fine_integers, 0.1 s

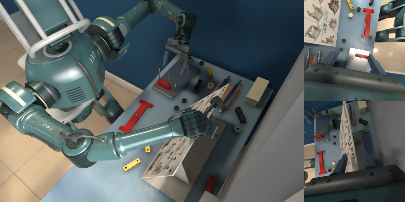R 559 110 260, -6 56 -82, 100 4 -5, 45. L 299 331 205, -2 -43 -90, -100 5 0, 86. Base. Camera 698 -301 950, -40 45 -80, 81 59 -7
55937,11000,25953,-18306,-18844,-5192,4452,29863,33088,20471,19281,-20165,4285,8628,0,0,0

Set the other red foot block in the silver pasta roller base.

55942,10986,25947,-18307,-18847,-5196,4152,29860,33089,20471,19280,-20165,4285,8628,-9,13,0
